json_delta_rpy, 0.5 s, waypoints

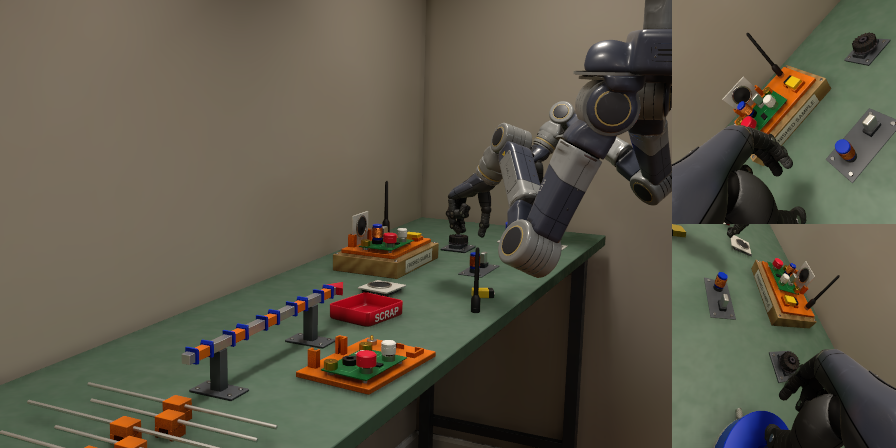R 403 -402 138, 0 0 -100, 70 71 0, 17, tips 15 25 124, 15 70 126, 6 43 74, -10 40 66, -21 39 59. L 407 12 123, -1 -1 -100, -95 30 1, 42, tips 15 -19 125, 24 -76 125, 7 -75 125, -10 -40 66, -22 -39 59. Base. Camera -279 1996 533, 45 -87 -19, -89 -46 1

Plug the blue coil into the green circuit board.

{"right": {"position": {"x": -0.5, "y": -0.3, "z": -0.1}, "rotation": {"roll": -0.1, "pitch": 0.1, "yaw": -0.5}, "thumb": {"thumb_x": -0.1, "thumb_y": 0.2, "thumb_z": 0.0}, "index": {"index_x": 0.1, "index_y": 0.8, "index_z": 0.3}, "middle": {"middle_x": -0.1, "middle_y": 0.2, "middle_z": 0.0}, "ring": {"ring_x": -0.1, "ring_y": 0.1, "ring_z": -1.0}, "little": {"little_x": 0.3, "little_y": -0.1, "little_z": 0.1}}, "left": {"position": {"x": 10.7, "y": -86.6, "z": -33.3}, "rotation": {"roll": -0.4, "pitch": -0.1, "yaw": -3.0}, "grip": 0.44, "thumb": {"thumb_x": 0.1, "thumb_y": 0.0, "thumb_z": 0.1}, "index": {"index_x": 0.0, "index_y": -0.3, "index_z": 0.0}, "middle": {"middle_x": 0.0, "middle_y": -0.1, "middle_z": 0.0}, "ring": {"ring_x": 0.0, "ring_y": -0.1, "ring_z": -0.5}, "little": {"little_x": 0.2, "little_y": 0.6, "little_z": 0.6}}, "base": {"forward": 0.0, "left": -0.1, "turn_left": 0.0}}
